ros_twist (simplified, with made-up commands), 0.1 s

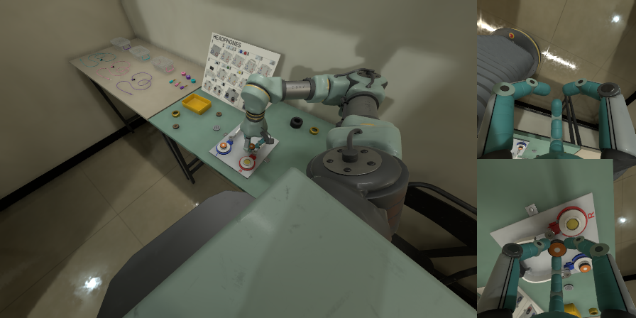R 348 -355 87, 0 -1 -100, 64 77 0, 26, tips 0 -20 146, 19 11 146, -18 11 146. L 314 369 200, 0 0 -100, 42 91 0, 22, tips 0 19 133, 17 -10 132, -17 -9 133. Base. Head -41 55. Camera 78 -47 583, 43 -37 -82, -66 -75 0

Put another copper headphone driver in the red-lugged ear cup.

right_twist: {linear: {x: -0.020, y: 0.063, z: -0.003}, angular: {x: -0.05, y: -0.05, z: 0.18}}
right_gripper: {position: 0.011}
right_thumb: {thumb_x: 0.000, thumb_y: 0.000, thumb_z: 0.000}
right_index: {index_x: 0.000, index_y: 0.000, index_z: 0.000}
right_middle: {middle_x: 0.000, middle_y: 0.000, middle_z: 0.000}
left_twist: {linear: {x: 0.001, y: 0.003, z: -0.002}, angular: {x: 0.00, y: 0.00, z: 0.00}}
left_gripper: {position: 0.022}
left_thumb: {thumb_x: 0.000, thumb_y: 0.000, thumb_z: 0.000}
left_index: {index_x: 0.000, index_y: 0.000, index_z: 0.000}
left_middle: {middle_x: 0.000, middle_y: 0.000, middle_z: 0.000}
cmd_vel: {linear: {x: 0.000, y: 0.000}, angular: {z: 0.00}}
head: {pan: 0.00, tilt: 0.00}
